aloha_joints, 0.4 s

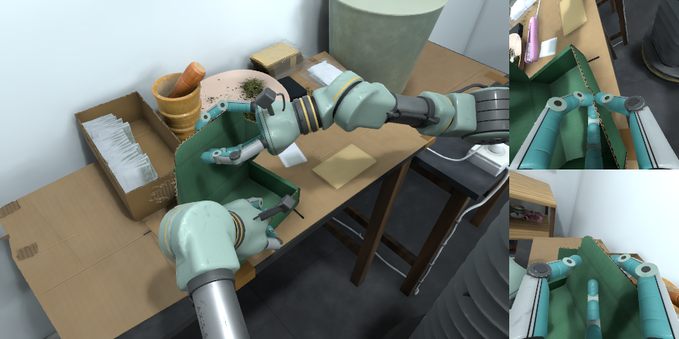R joints 51 -10 -57 74 40 -41 117, 592 301 186, 52 81 -27, 82 -56 -13, 44, tips 0 -30 147, 27 16 147, -26 13 146. L joints 26 52 -26 97 115 -86 52, 488 275 41, 21 -63 -74, -98 -19 -11, 0, tips 0 10 144, 6 -4 143, -5 -4 143. Torso joints 325. Base. Camera 179 539 619, 54 -43 -72, -64 -77 -2
[0.459, 0.916, -0.447, 1.689, 2.007, -1.499, 0.905, 0.00, 0.000, 0.010, 0.144, 0.006, -0.004, 0.143, -0.005, -0.004, 0.143, 0.897, -0.182, -0.993, 1.290, 0.698, -0.709, 2.043, 0.31, 0.000, -0.030, 0.147, 0.027, 0.016, 0.147, -0.026, 0.013, 0.146, 0.325, 0.000, 0.000, 0.000]

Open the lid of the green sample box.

[0.455, 0.912, -0.447, 1.685, 2.002, -1.496, 0.900, 0.00, 0.000, 0.004, 0.141, -0.001, 0.001, 0.139, 0.001, 0.001, 0.139, 0.947, -0.120, -1.120, 1.332, 0.633, -0.661, 1.904, 0.31, 0.000, -0.030, 0.147, 0.026, 0.015, 0.147, -0.027, 0.017, 0.147, 0.327, 0.000, 0.000, 0.000]
